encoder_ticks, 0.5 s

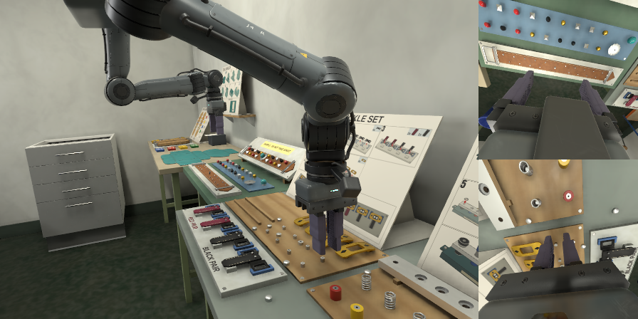R joints -1 46 -14 67 -58 -35 -27, 328 -504 861, 0 0 -100, -100 1 0, 22. L joints -13 -2 9 113 3 -100 -12, 351 303 1003, 0 0 -100, 0 -100 0, 94. Torso joints 674. Base. Camera 28 -944 1130, 31 93 -20, 94 -33 -7
2038,2571,1893,2816,1392,1651,1737,22,1901,2031,2151,3333,2080,911,1912,94,674,0,0,2048

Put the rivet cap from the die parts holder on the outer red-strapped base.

2223,2522,1830,2564,1420,1675,1598,22,1901,2030,2151,3333,2080,911,1912,94,674,0,0,2048
